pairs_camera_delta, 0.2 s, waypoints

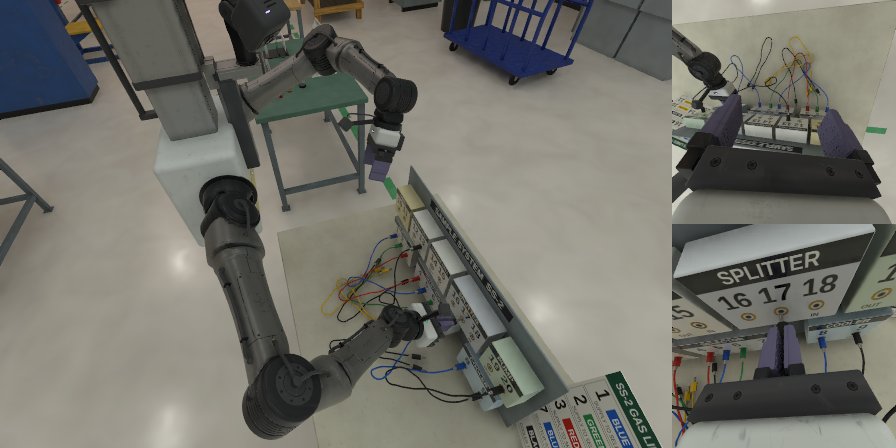R 282 258 833, 88 10 46, 26 71 -66, 6. L 95 -141 803, -22 84 50, -6 -52 85, 94. Base. Camera 1033, -6 -67 -74

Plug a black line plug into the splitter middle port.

R: position x=+0 y=+0 z=+0 grip=-5 | L: position x=+0 y=+0 z=+0 | base forward=+0 left=+0 turn_left=+0.0
